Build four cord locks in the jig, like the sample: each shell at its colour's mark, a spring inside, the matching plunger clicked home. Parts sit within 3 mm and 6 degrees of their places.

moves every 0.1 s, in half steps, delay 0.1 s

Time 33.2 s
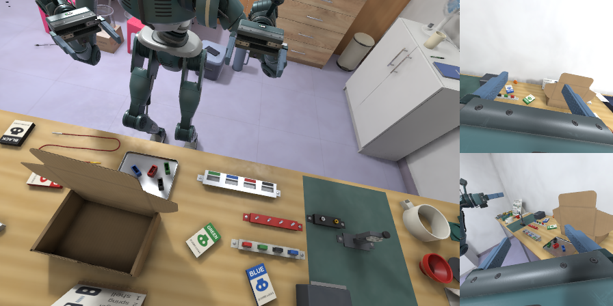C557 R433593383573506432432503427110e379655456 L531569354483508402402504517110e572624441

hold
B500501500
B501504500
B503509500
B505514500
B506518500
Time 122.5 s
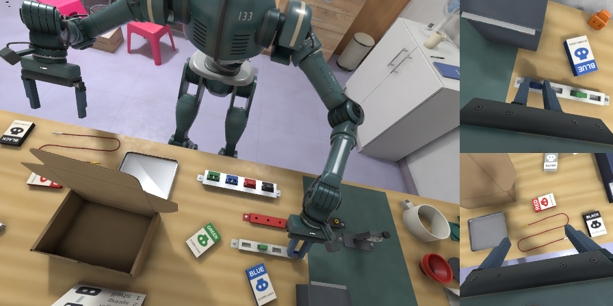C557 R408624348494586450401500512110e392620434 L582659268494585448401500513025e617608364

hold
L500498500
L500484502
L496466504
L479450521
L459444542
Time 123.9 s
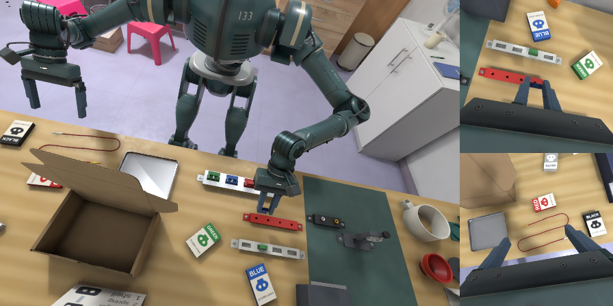C557 R408624348494586450401500512110e392620434 L551645299494585448401500513025e619606365

L425506575
L431512570
L449518553
L466520534
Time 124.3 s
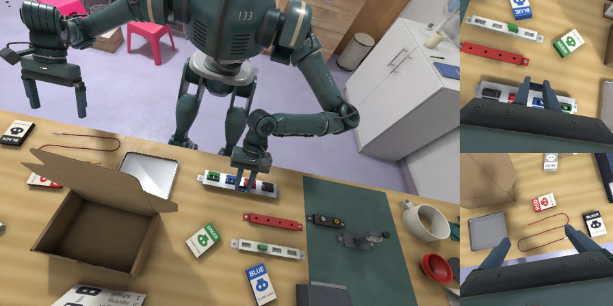C557 R408624348494586450401500512110e392620434 L538647313494585448401500513025e613610362

L485514515500500502500
L496506506
hold
hold
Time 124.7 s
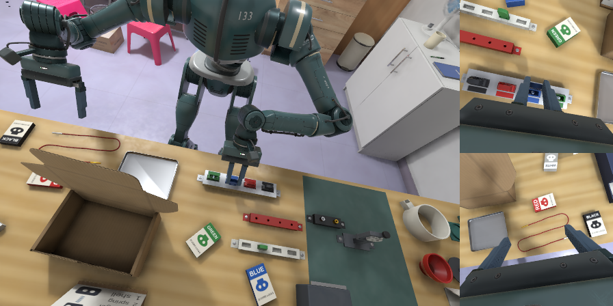C557 R408624348494586450401500512110e392620434 L533650318493585448401500513025e610613362

hold
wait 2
L501502514
L502502526
L503504522
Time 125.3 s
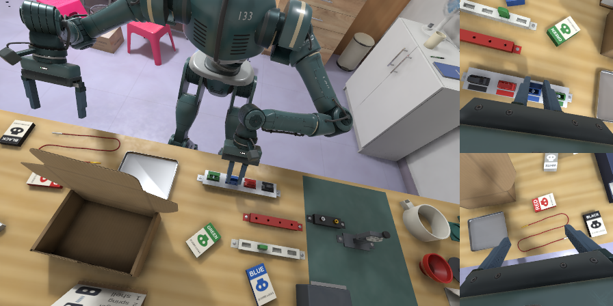C557 R408624348494586450401500512110e392620434 L534650320493585448401500513025e611613362

L501508512
L500516504
L500520502
L500514500
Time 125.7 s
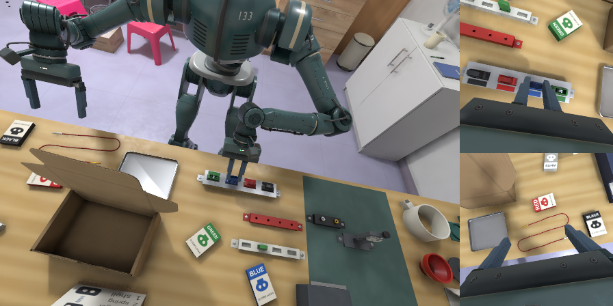C557 R408624348494586450401500512110e392620434 L534652322493585448401500513025e611614363

L500506500
hold
hold
hold
L500510500
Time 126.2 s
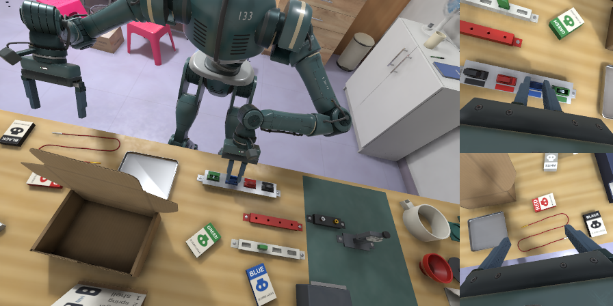C557 R408624348494586450401500512110e392620434 L534653322493585448401500513025e611615363

L500518500
L500522500
L500520500500502500500e504500502
L500520500
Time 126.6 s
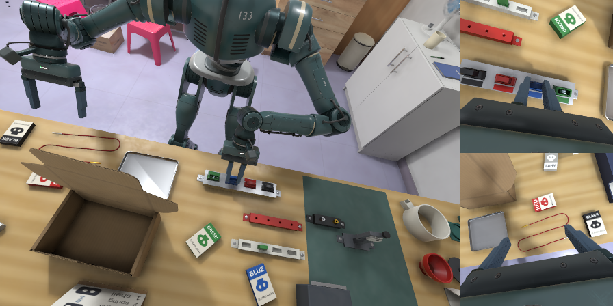C557 R408623349494586450401500512110e392620434 L534656322493585447401500513025e611615364

hold
L500510500
L500504500
L500502500
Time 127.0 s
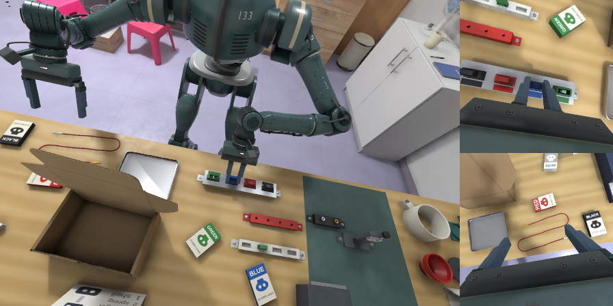C557 R408624349494586450401500512110e392620434 L534656322493585447401500513025e611615364

hold
hold
L500502500500500500511
hold
hold
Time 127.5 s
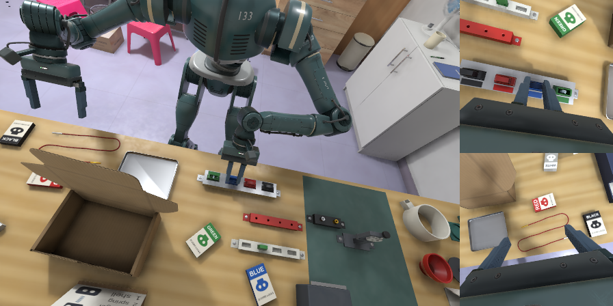C557 R408624348494586450401500512110e392620434 L534656322493585448401500513029e611615364

hold
L500490500
L500474500
L509460481
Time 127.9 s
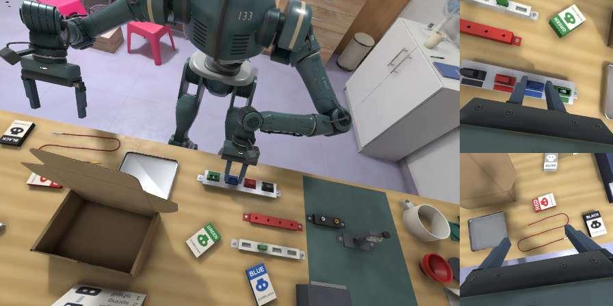C557 R408624348494586450401500512110e392620434 L534655322493585448401500513036e611615364

L523454449500500500503
L537462420
L544474405
L546488401
